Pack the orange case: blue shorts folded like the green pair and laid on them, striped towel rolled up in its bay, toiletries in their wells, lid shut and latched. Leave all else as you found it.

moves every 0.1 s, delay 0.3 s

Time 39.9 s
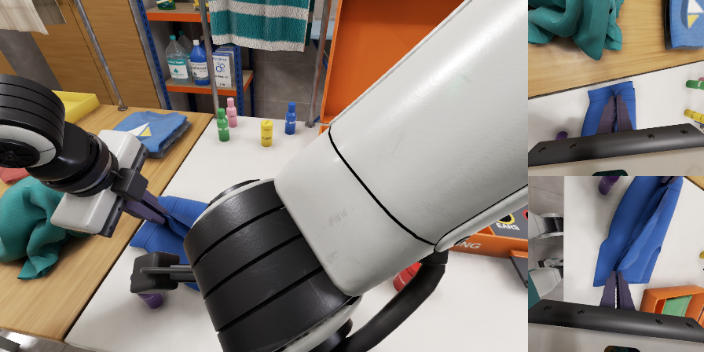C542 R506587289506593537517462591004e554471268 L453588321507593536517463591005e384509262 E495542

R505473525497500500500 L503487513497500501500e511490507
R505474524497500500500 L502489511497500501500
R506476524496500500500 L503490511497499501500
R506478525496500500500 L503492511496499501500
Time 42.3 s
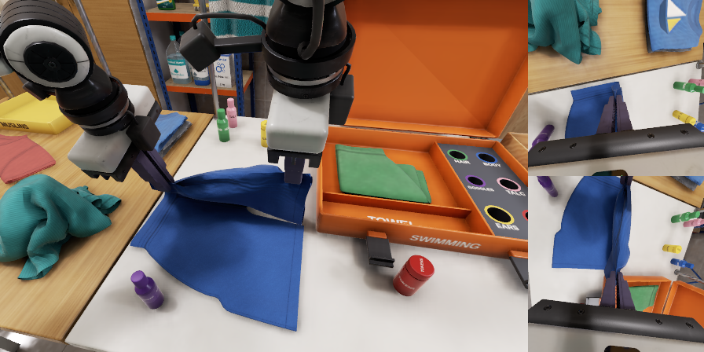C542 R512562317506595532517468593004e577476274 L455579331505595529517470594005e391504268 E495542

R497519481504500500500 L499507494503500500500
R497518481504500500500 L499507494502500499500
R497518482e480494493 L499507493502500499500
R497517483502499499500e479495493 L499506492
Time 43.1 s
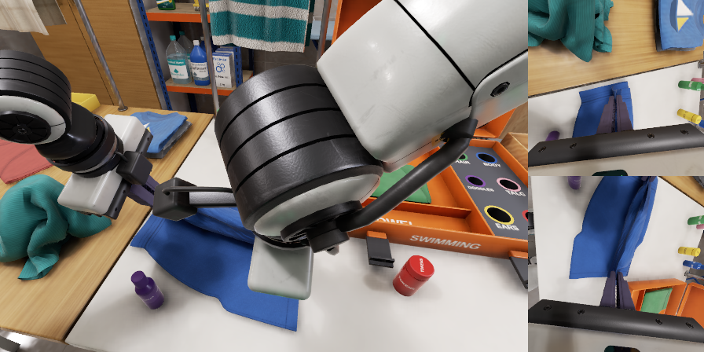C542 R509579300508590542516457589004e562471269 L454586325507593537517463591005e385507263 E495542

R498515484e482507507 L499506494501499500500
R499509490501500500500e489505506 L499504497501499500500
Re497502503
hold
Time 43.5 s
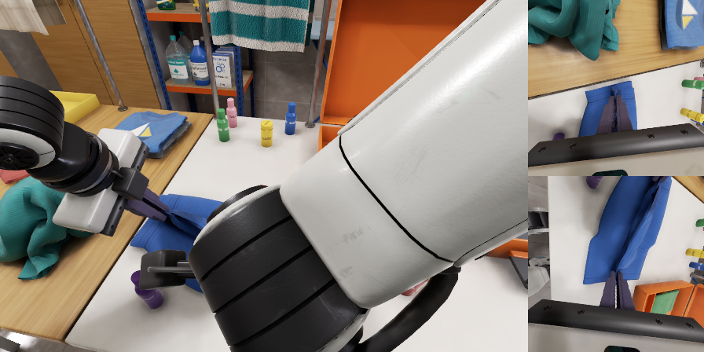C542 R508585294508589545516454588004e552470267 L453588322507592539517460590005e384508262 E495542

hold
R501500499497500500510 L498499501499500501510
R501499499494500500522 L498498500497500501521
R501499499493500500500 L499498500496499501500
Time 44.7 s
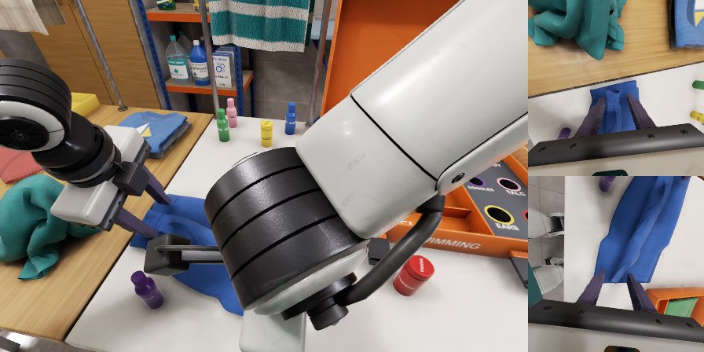C542 R507588289506595530517469594052e561476277 L453588320505596529517470594053e386507264 E495542

hold
hold
hold
hold
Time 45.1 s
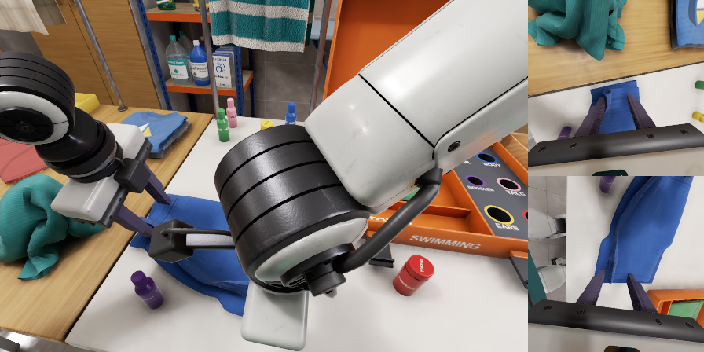C542 R507588289505596527517473595052e563477278 L453588320505596527517472594053e386507264 E495542

hold
R499499493497500500500 L498499493498500500500
R497499485494500501500 L497499487496500501500
R497498484493500502500 L498497486495500501500
R498497487492500501500 L498496488495500501500e500495497
R498497490492500501500 L498495491496500501500e501495497
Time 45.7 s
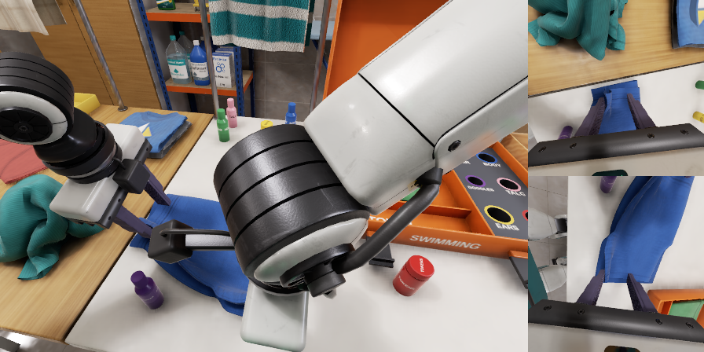C542 R507588288505597525517475595052e564477278 L452588318505596526517473595053e386507264 E495542

R498496493493501502500 L499494493496500501500e502496499
R500491497495506501500 L499491495496500500500e501496499
R499486501497511501500 L498487498497500500500
R498481503498513501500 L496482499
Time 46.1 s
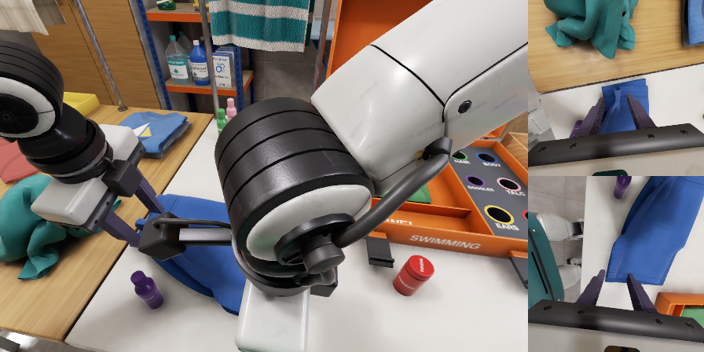C542 R506586282503599514517486597052e567480281 L451586313504598520518480596053e386505262 E495542

R498477504498513502497 L496479500499500501500
R497476505498513502500e508494490 L495477500498500501500
R497478507498514501500 L494477501
R496482509498515500500 L493479504
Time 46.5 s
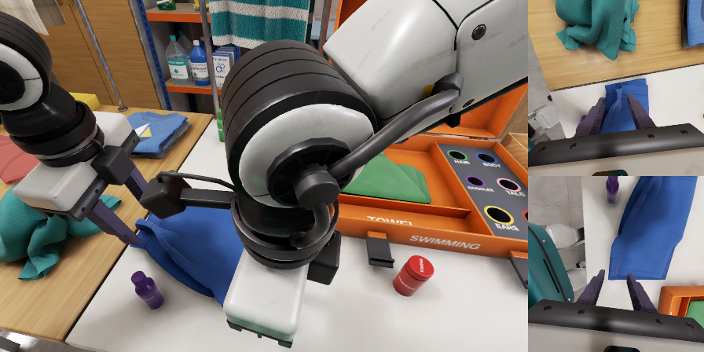C542 R506582281502600508529492595052e571480281 L451582312503599516518484597053e386504261 E495542

R494485511499516500500 L494481507501500500500
R493487515499516501500 L494481512
R491488519499516501500 L493480517501500500500e505493500
R490489522498517501500 L493481523501500500500e507493503
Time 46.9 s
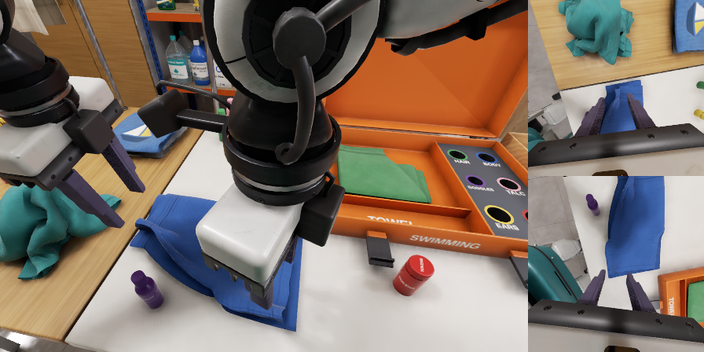C542 R504570285501600504551496586049e574477277 L448570312503599514518486597053e385502259 E495542

R488490524498517500497 L492481526501500500500e508495507
R487491528499517500500 L492481529501500500500e510496509
R487493528500515501500 L492483528502500500500e511496509
R492496517500509501500 L496490518
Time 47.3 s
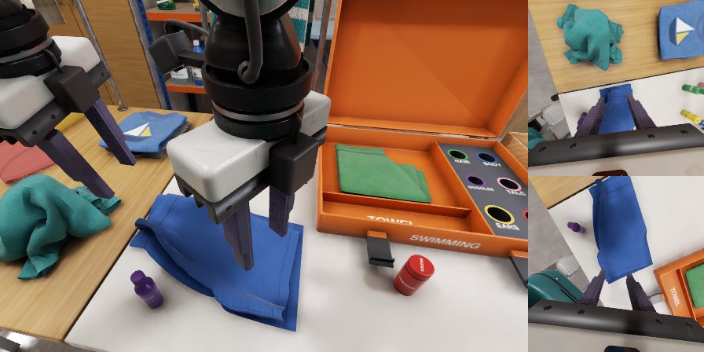C542 R500565293500600502572499570049e571477277 L445561320503599516518484597053e387499259 E495542

hold
hold
hold
L499500500
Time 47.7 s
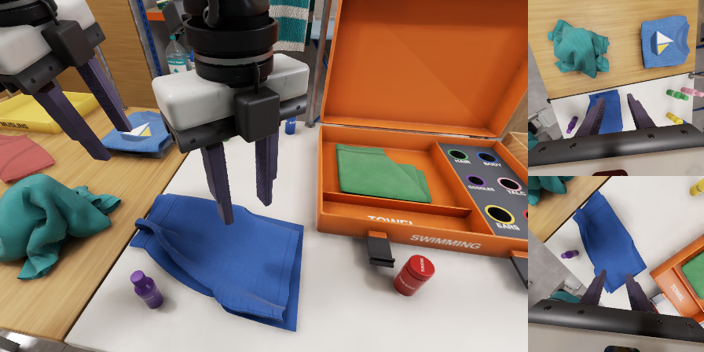C542 R495561303500600500585500553046e565478279 L442554330503599517518483597053e391498263 E495542

hold
hold
hold
B500500505
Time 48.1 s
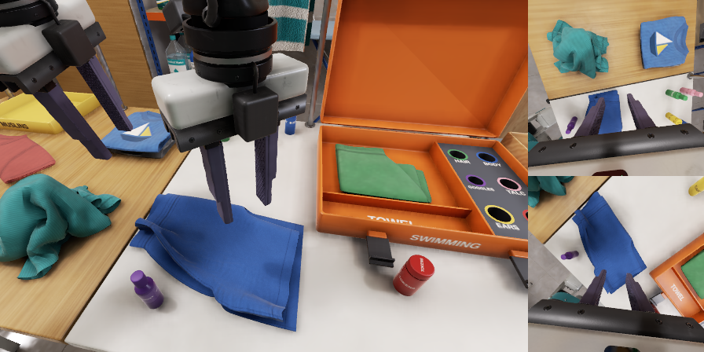C542 R495561303500600500585500553046e565478279 L442554331503598517518482597053e391498263 E495542

B500500520
B500500537
B500500548
R499500500 L499500499 B500500549
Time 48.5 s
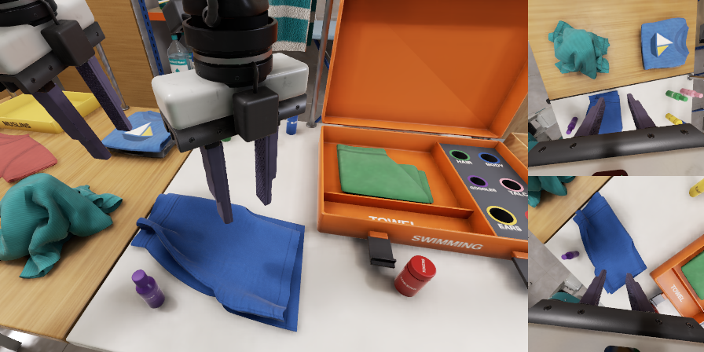C542 R495561303500600500585500553046e565478279 L442554331503598517518482597053e391498263 E495542

B500500540
B500500522
L501500501
L502500501
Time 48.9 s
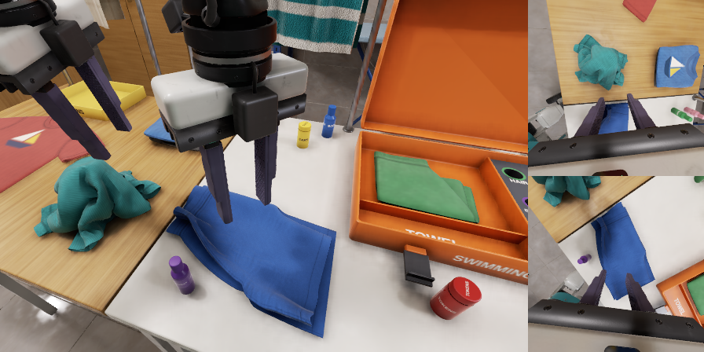C542 R495561303500600500585500553046e566478278 L442554330503598518518482597053e392498264 E495542

R501500500
hold
hold
R499501502500501500500 L499500501
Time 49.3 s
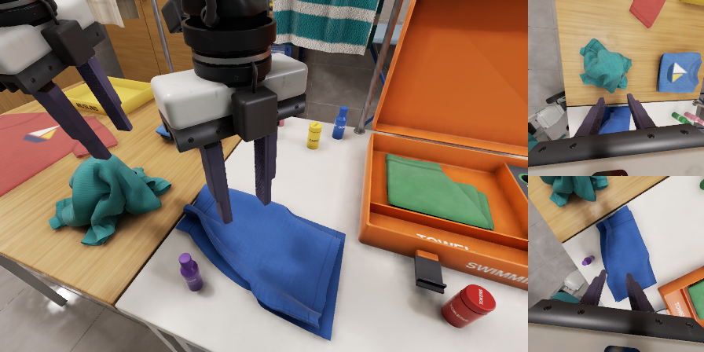C542 R495561303500600500585500553046e564478279 L442554331503598518518482597053e391498262 E495542

R496506512500507500500 L492499503
R493511522500513500500 L485499506500500499503
R491513525500515500500 L482499507
R491513524500516500500 L483498507501500499504
R492513523500516500500 L483497507
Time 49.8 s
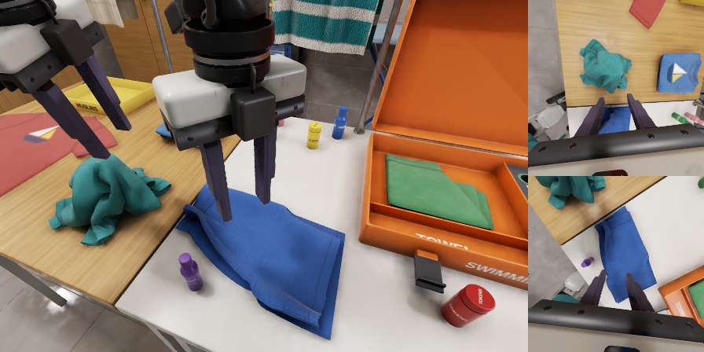C542 R495562304500600500586500551046e563479280 L441554331503598517518482597053e390498262 E495542

R492513522501516500500 L482498507501500499505
R491513520501516500500 L483499508
R491513517501515500500 L483498507
R491513515500515501500 L483498507500500500500e498500497
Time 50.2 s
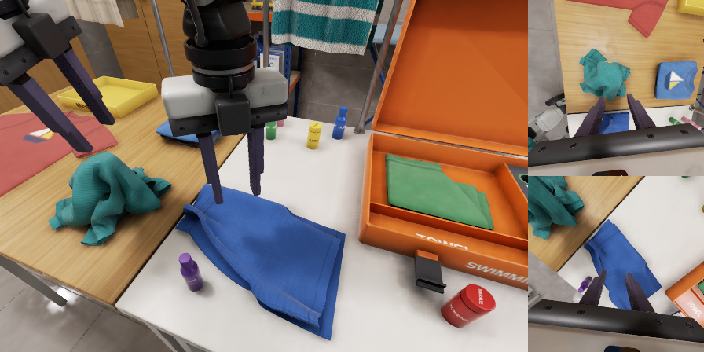C542 R491568316500600499596500526046e556483285 L433553334505598518517481597053e388501261 E495542

R491513514500516501500 L482498507501500499503
R490513511501516500500 L483498507
R490513509501515500500e489512507 L484499507
R489514508500512500500e491515509 L490499504
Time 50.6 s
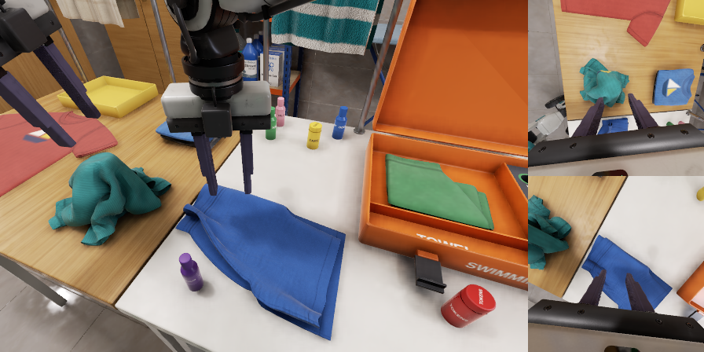C542 R487574324500600500600500502046e549488288 L425552337506598519517481597058e386502260 E495542

R489515507500509500500e491516509 L497500501500500500500
R489515505501507500500e493516509 L499500500
R490514505501507500500e494516508
R492512504500507501500e495514507
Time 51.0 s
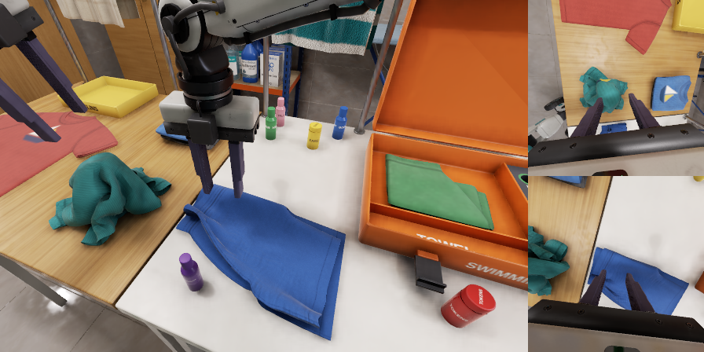C542 R482580329500600500598500480046e544493291 L418552340507598519517480596061e385503260 E495542

R494510502500507501500e497510505
R496508499
R497506495
R497504492
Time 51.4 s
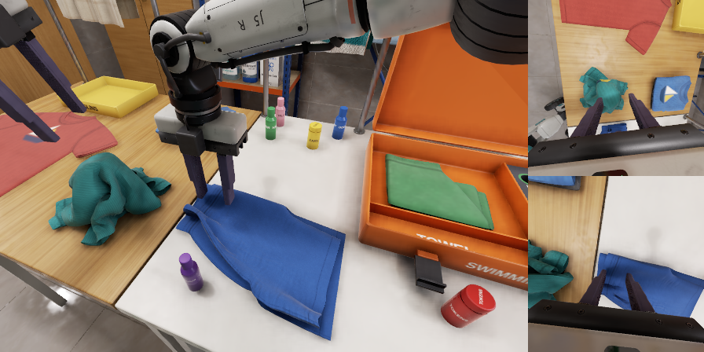C542 R478587331500600500595500469046e541500294 L418552340507598519517480596061e385503260 E495542

R496503489
R496503488
R496502488
R496501488
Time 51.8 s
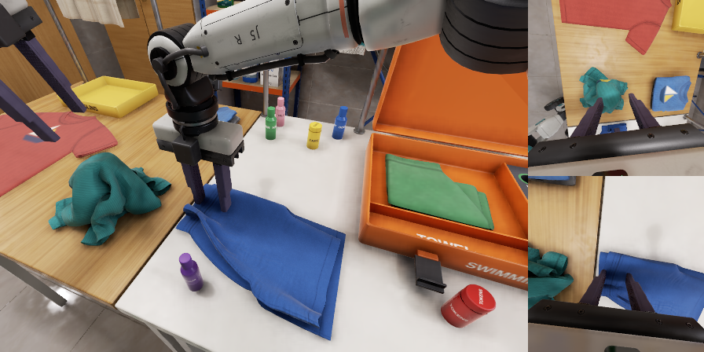C542 R476589329500600500594500465046e540501295 L418552340507598519517480596061e385503260 E495542

R495501489
R496501489
R496501489
R496500489
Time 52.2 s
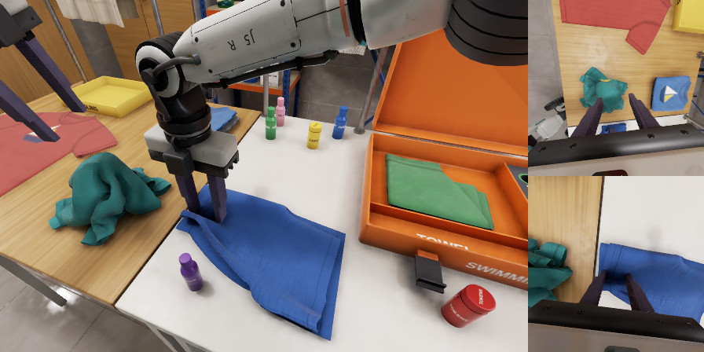C542 R475590324500600500594500465046e540499294 L418552340507598519517480596061e385503260 E495542

R497500491
R498500493
R498500496
R499497500
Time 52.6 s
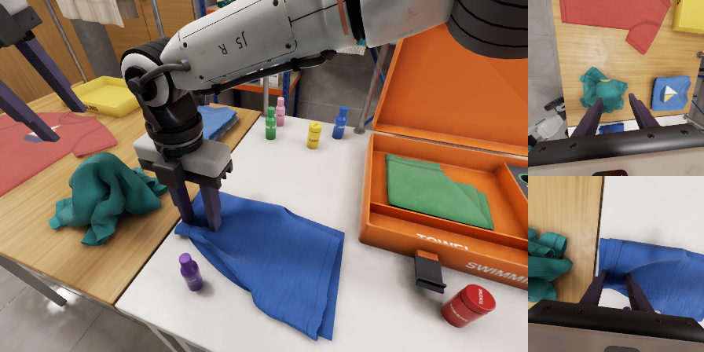C542 R473591319500600500594500466046e538498292 L418552340507598519517480596061e385503260 E495542

R501493503
R502491506
R503492508
R504496509
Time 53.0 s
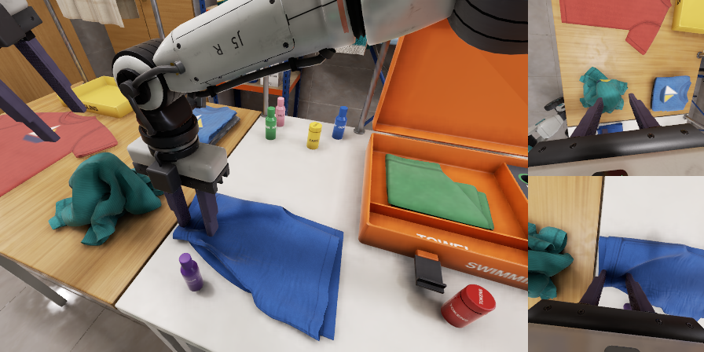C542 R472591317500600500594500466046e538497292 L418552340507598519517480596061e385503260 E495542

R503499509
R503501510
R504502511
hold
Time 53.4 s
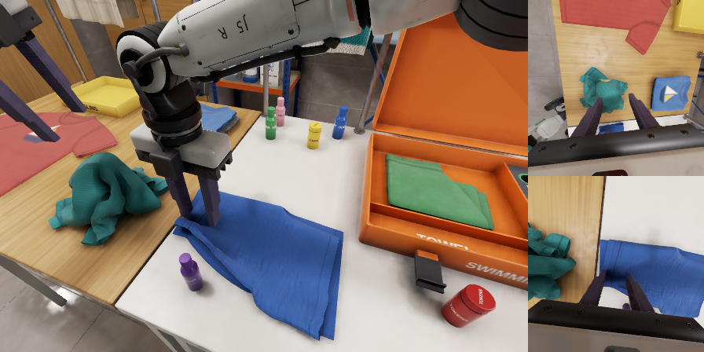C542 R473587320499600500594501465046e539497292 L418552340507598519517480596061e385503260 E495542

R501501502
hold
hold
R499502500
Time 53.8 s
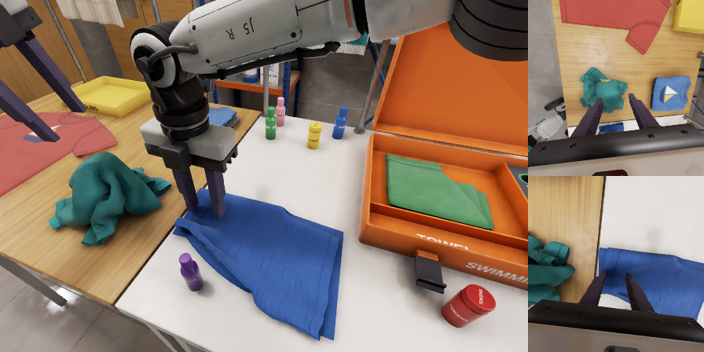C542 R474588324500600500594500466046e540499293 L418552340507598519517480596061e385503260 E495542

R498505499
R499507498
R499506498500500499497
R499506499
R499506499500500500500
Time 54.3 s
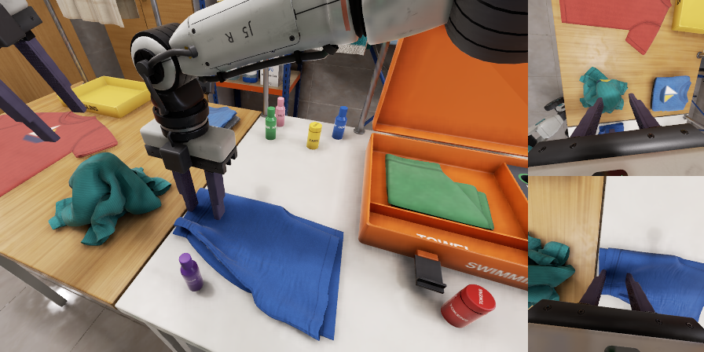C542 R474589324500600500594500466046e539499294 L418552340507598519517480596061e385503260 E495542

R499506499500500501495
R499506499
hold
hold
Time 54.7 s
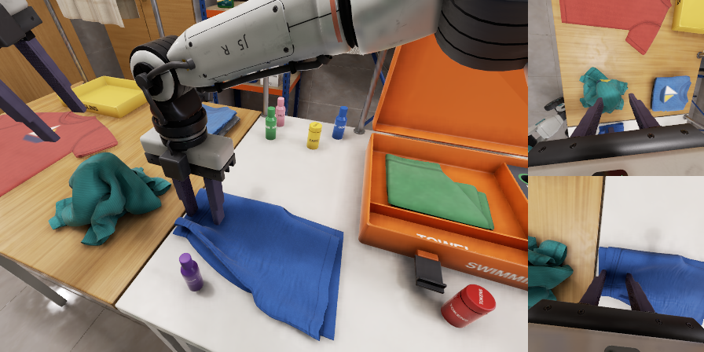C542 R474591323500600500594500465046e538501294 L418552340507598519517480596061e385503260 E495542

hold
hold
R500502499500500499495
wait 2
R501503499499500500500
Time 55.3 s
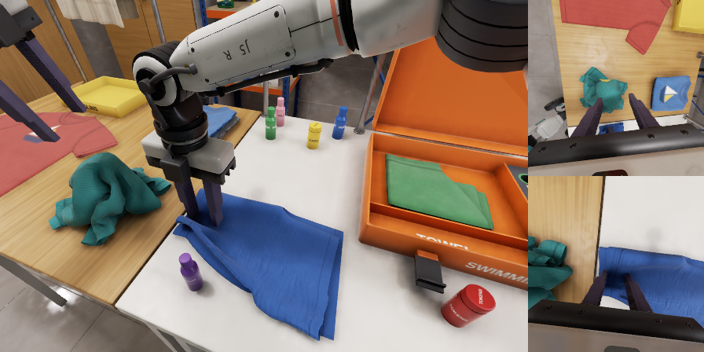C542 R473593323499600500594501465041e539501294 L418552340507598519517480596061e385503260 E495542

R501503499499500500494
hold
hold
hold
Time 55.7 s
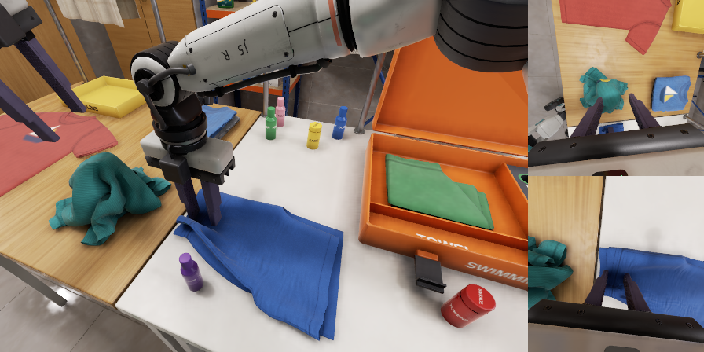C542 R473593323499600501594501465036e538501294 L418552340507598519517480596061e385503260 E495542

R501502499500500499494
hold
hold
hold
R501503499499500499494
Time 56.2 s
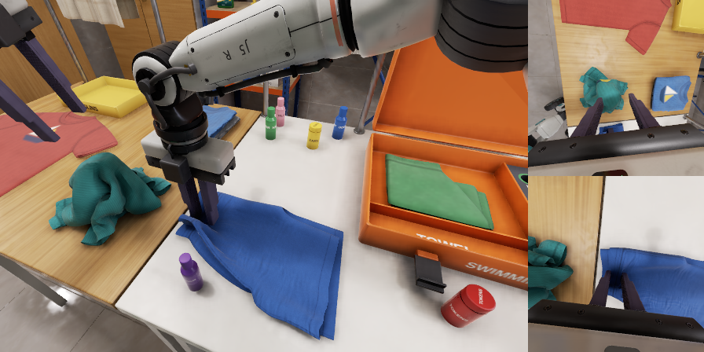C542 R473592323499600501594501465025e538501294 L418552340507598519517480596061e385503260 E495542

hold
hold
hold
R501502500500500500495
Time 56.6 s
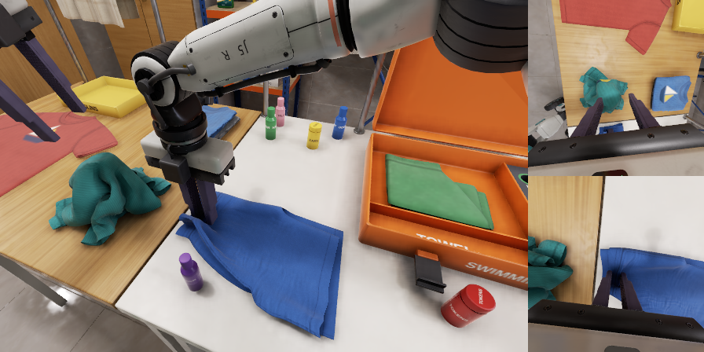C542 R473593323500600500594500465020e538501294 L418552340507598519517480596061e385503260 E495542

hold
hold
hold
R501503499499500499494
hold
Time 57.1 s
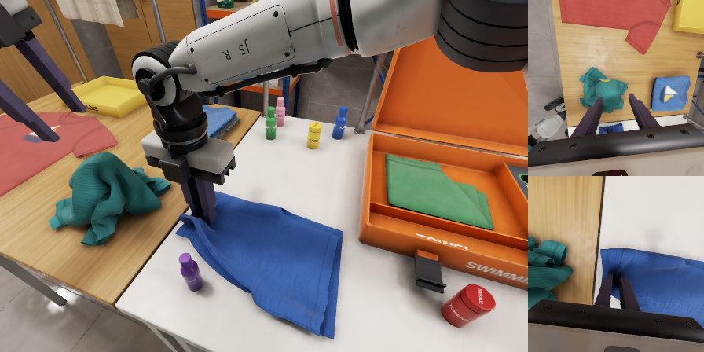C542 R473592323499600501594501465015e538501294 L418552340507598519517480596061e385503260 E495542

hold
hold
R500502499500500500497
hold
R501503500
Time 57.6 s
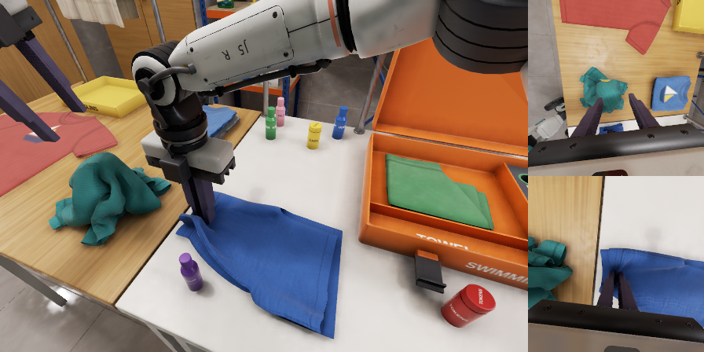C542 R473593323500600500594500465010e538501294 L418552340507598519517480596061e385503260 E495542

hold
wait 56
R502498499
R503494498
R504491498
